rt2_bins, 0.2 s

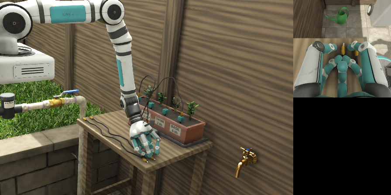R 531 -246 811, 0 -64 -77, -59 62 -52, 27, tips 0 -36 147, 35 -12 147, 5 6 142, 13 -17 93, -6 -3 143. Camera -270 -1042 1432, 65 69 -31, 75 -66 10

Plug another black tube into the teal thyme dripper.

0 127 128 128 128 128 128 208 128 128 128 128 128 128 128 127 127 128 128 128 128 128 128
